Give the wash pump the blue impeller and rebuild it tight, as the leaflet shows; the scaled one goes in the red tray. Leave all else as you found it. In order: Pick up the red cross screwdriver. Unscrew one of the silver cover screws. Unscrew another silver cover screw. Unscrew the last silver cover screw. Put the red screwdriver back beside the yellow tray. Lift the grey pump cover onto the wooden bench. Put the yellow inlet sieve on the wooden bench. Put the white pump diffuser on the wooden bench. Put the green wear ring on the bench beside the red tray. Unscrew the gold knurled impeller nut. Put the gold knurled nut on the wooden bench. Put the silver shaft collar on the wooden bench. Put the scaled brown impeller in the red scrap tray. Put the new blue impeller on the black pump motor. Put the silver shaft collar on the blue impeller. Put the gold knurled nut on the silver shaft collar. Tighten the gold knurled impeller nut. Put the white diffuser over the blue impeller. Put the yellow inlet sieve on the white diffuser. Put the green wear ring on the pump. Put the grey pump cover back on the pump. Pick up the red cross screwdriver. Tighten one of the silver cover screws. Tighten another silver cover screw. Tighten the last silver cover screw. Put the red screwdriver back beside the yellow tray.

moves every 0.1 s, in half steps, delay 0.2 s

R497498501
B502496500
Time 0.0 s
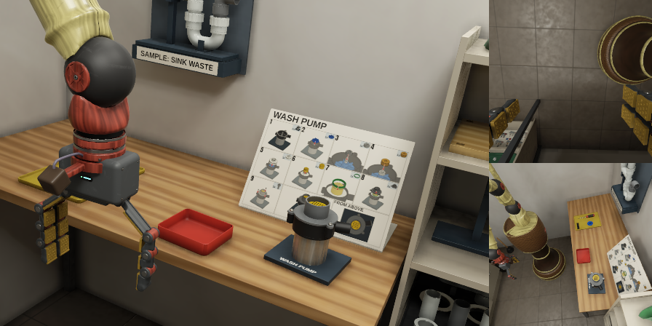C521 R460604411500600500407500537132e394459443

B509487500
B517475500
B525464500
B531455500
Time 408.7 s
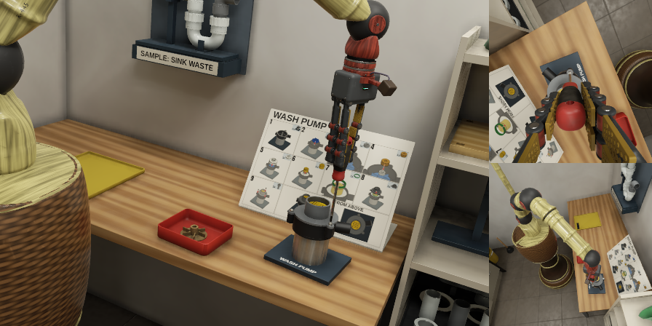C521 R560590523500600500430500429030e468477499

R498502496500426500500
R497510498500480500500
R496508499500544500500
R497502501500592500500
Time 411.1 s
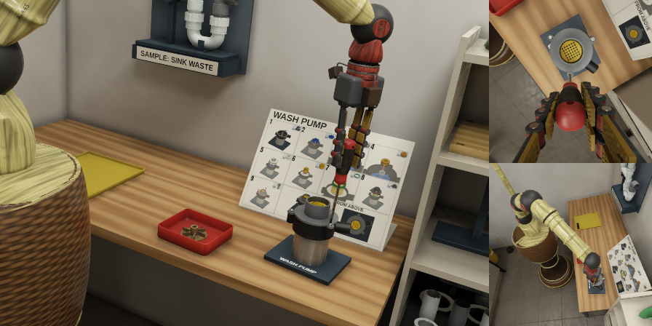C521 R562591523499600501589500545030e469478498

R495502497498576499500
hold
R497502498500506500500
hold
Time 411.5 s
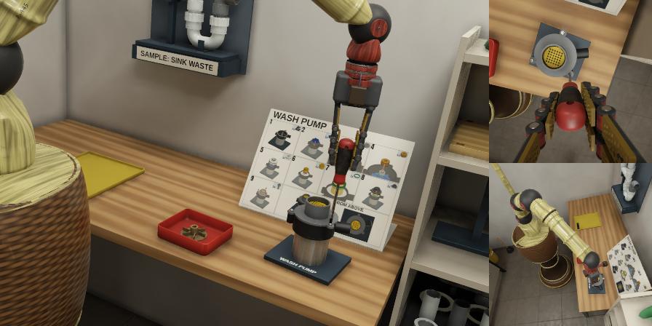C521 R561591522500600500598500482030e469478498

hold
R496494499
R496488499498494499500
R497486501500454500500
R497490501500408500500
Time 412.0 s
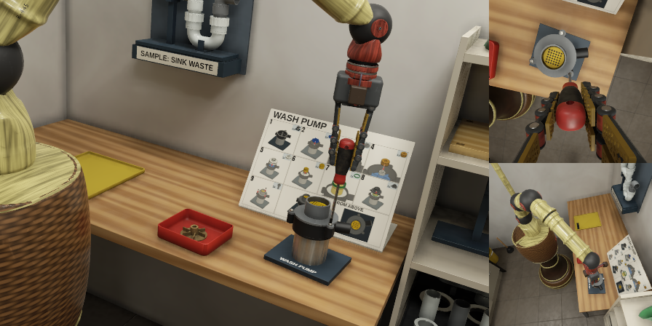C521 R561591522500600501598501481030e469478498

R497496501500384500500
R499496502500380500500
R499496502502380501500
R499496502502380501500
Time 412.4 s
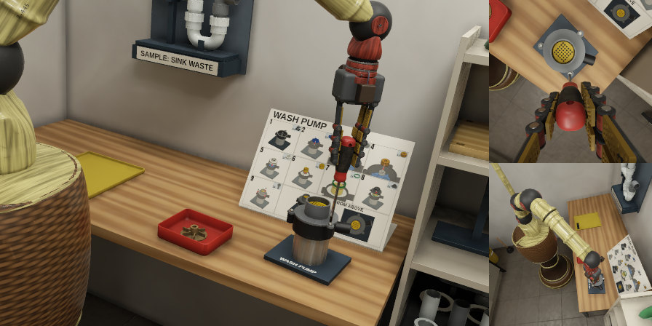C521 R561590523500600500594500535030e468477498

R497496501500380500500
R497494501501378498500
R494494501501378498500
R494494501500380500500
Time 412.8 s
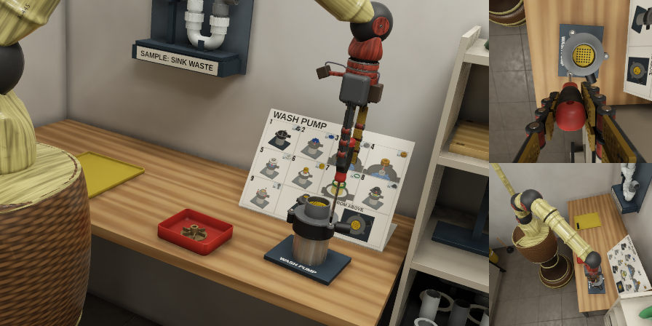C521 R562590523499600500534501594030e469478499

R494496501500380500500
R494496501500380500500
R494498498500380500500
R494496498500378500500
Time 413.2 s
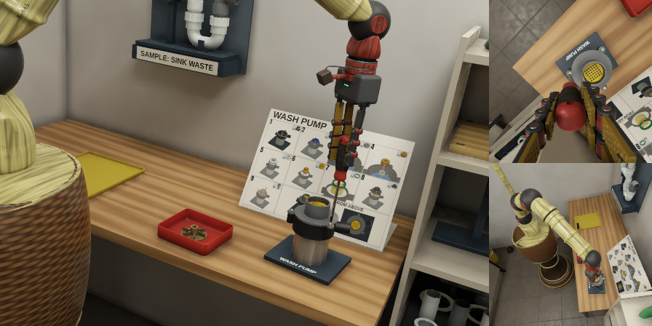C521 R561590524500600500450500587030e468477499

R494496498500378500500
R494494498500380500500
R495496497500380500500
R495496497500380500500
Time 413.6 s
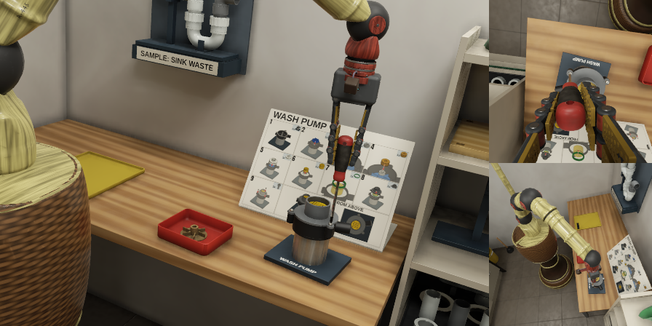C521 R561590524500600500402500518030e468477499

R495496497502380501500
R495494497502378501500
R496494495500378500500
R498496496501388498500
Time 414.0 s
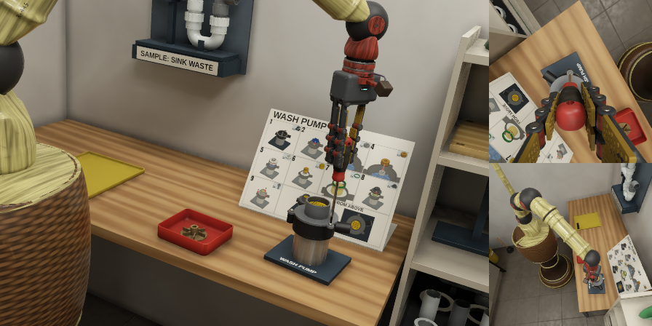C521 R560590524500600500423500437030e468477499

R497502498501428498500
R497508498500480500500
R497506498500544500500
R497502501500592500500
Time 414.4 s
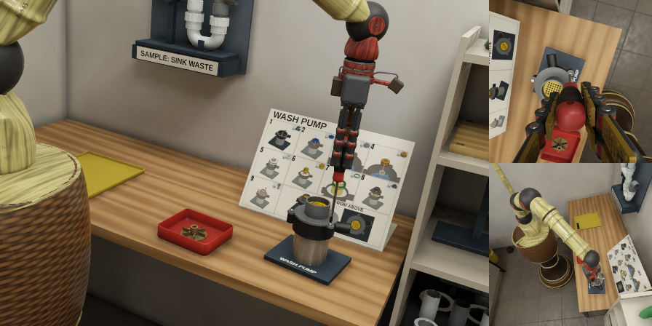C521 R560590523500600500485500401030e468477498

R497502501500616500500
R497502501500622500500
R497502501500622500500
R499502502500622500500
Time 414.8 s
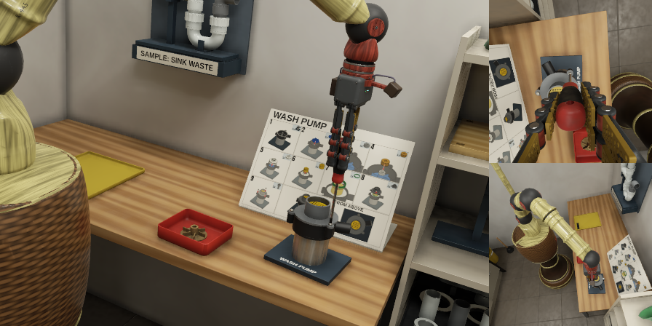C521 R560591523500600500439500421030e468477499

R499502502498622499500
R498502499498624499500
R498502499501624498500
R499502497501622498500
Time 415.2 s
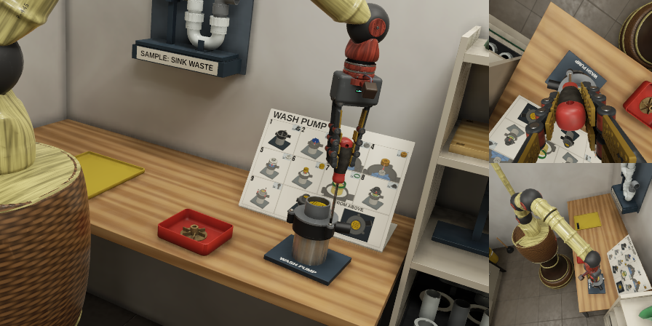C521 R561591524500600500400500495030e469478499

R499502497500622500500
R499502497498622499500
R498502496498624499500
R498502496498624499500
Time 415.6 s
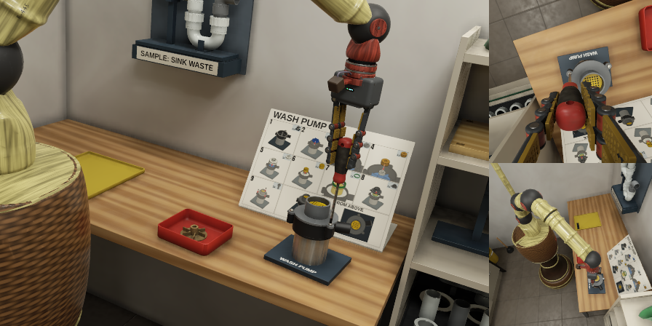C521 R561591524500600500432500573030e469478499

R498502496498622499500
R496502495498622499500
R496502495500624500500
R495502494500624500500
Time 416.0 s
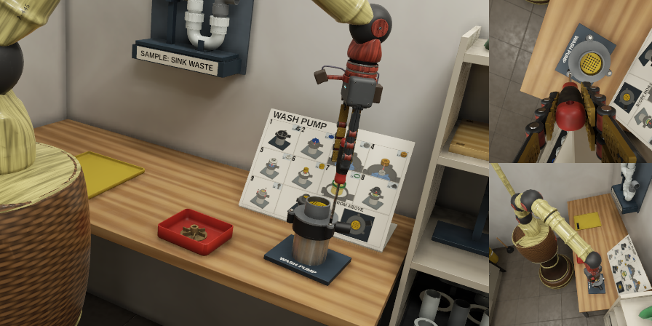C521 R562591524499600500512500599030e469479499

R496502495498622499500
R495502497498622499500
R495502497498622499500
R493502495500616500500
